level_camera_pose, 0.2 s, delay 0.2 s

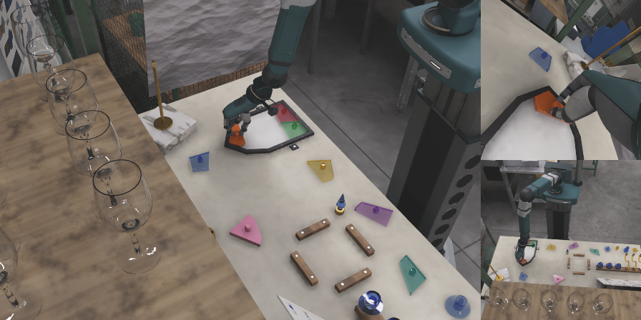R -26 1115 1173, 0 100 2, -100 0 -2, 6, tips 15 32 124, 16 61 125, 7 45 63. Camera 1151, -1 73 69, 100 1 0
R494779543500600502400500498006t500500500i500500500m500500500

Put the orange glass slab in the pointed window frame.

R494779543500600502400500498010t500498500i500502500
